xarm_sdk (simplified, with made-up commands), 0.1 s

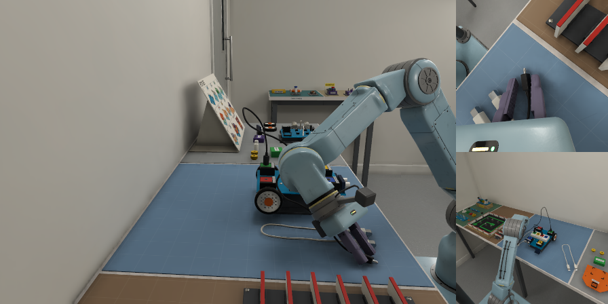R 424 271 16, -54 45 -71, 64 77 0, 23. Base. Camera 610 837 376, 9 -95 -29, -100 -9 -1
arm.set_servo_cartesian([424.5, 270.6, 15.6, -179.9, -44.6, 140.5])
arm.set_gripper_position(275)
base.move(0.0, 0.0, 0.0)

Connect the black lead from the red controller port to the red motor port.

arm.set_servo_cartesian([424.6, 270.5, 15.9, -179.9, -44.6, 140.6])
arm.set_gripper_position(11)
